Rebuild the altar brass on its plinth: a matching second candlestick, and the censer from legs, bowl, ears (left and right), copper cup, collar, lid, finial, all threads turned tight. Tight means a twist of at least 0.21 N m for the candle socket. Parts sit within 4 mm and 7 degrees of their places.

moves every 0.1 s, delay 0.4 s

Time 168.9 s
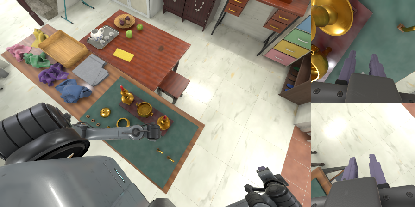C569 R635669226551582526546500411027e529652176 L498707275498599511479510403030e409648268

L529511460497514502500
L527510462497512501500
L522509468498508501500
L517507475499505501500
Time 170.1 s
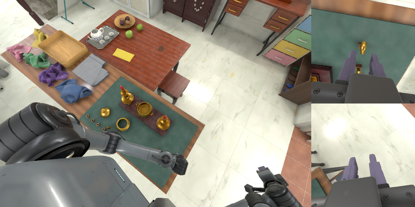C569 R635669226551582526546500411027e529652176 L527719235495600503440499420030e444652259

L500524501500499500500
L500519501
L499511500500500500470
L499505500
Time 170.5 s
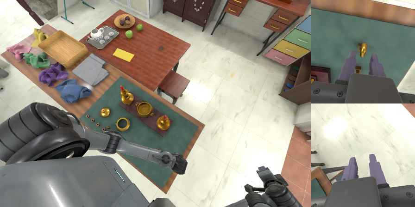C569 R635669226551582526546500411027e529652176 L527723235495600503441499419030e444652259

L500502500
hold
hold
hold
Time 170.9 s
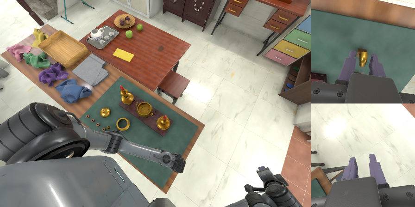C569 R635669226551582526546500411027e529652176 L526730235494600503442499419030e446652259

hold
hold
hold
L500498499
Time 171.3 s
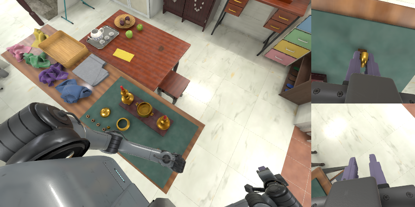C569 R635669226550582526546500411027e529652176 L527730235494600503442499419013e446652259

L500492500
L500485500
L498482503
L493481511
L487480521
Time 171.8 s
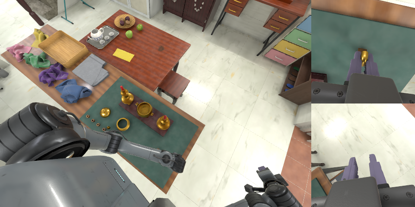C569 R635669226550582526546500411027e529652176 L526729235494600503442499419011e446652259

L481478530499500500500
L478476535499500499500
L476476537
L476476538500500499500
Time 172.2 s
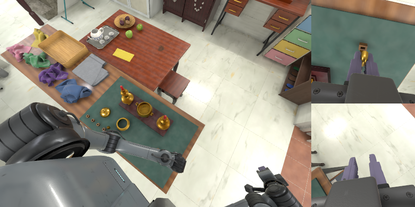C569 R635669226551582526546500411027e529652176 L525722237495600503441499419011e442652260

L476476538
L476476538500500499500
L477477539
L477478539500499500500
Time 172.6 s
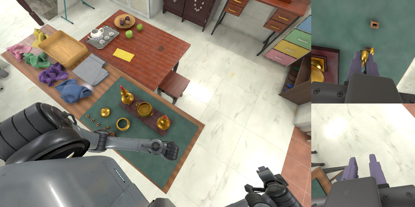C569 R635669226550582526546500411027e529652177 L516711252496600502441499419011e428652260

L479479540500499499500
L480480542500500499500e501498482
L482483544e510500485
L487488546499500499500e519502491
